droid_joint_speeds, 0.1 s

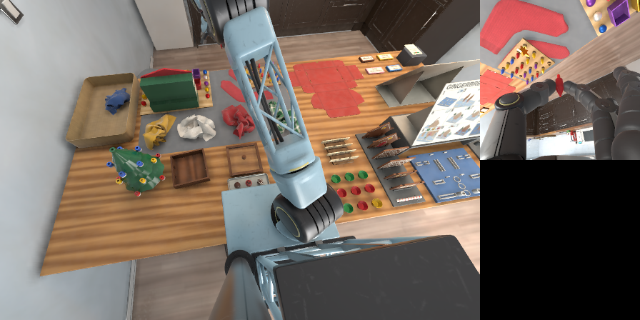R joints -24 45 -16 71 -11 45 -25, 963 145 1092, 41 -23 -88, 67 73 12, 9, tips 0 -18 175, 30 94 176, 0 14 177, -30 95 176. Torso joints 525. Base. Camera 1 194 1655, 43 -7 -90, -16 -99 0

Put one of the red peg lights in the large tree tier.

[-0.45, -0.04, -0.17, -0.07, -0.11, 0.30, 0.51, 1.00, 0.000, 0.000, 0.000, 0.000, 0.000, 0.000, 0.000, 0.000, 0.000, 0.000, 0.000, 0.000, 0.000, 0.000, 0.000, 0.00]
